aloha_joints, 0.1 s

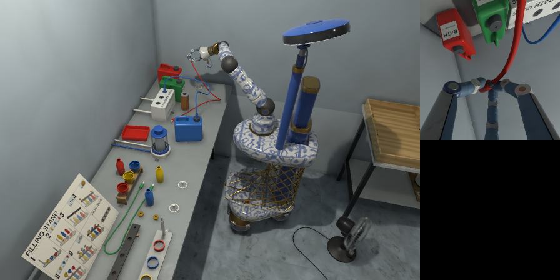R joints -4 43 -75 96 -71 -74 40, 609 -326 314, 89 1 -45, 33 66 67, 9, tips 0 -17 145, 7 8 142, -3 9 143. Torso joints 483. Base. Camera 96 1620 1415, 13 -72 -68, -98 -21 3
[-0.074, 0.752, -1.310, 1.673, -1.244, -1.292, 0.701, 0.06, 0.000, -0.017, 0.145, 0.007, 0.008, 0.142, -0.003, 0.009, 0.143, 0.483, 0.000, 0.000, 0.000]

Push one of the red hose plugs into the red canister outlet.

[-0.180, 0.770, -1.267, 1.801, -0.910, -1.028, 0.736, 0.31, 0.000, 0.023, 0.115, -0.028, -0.017, 0.101, 0.030, -0.017, 0.100, 0.482, 0.000, 0.000, 0.000]
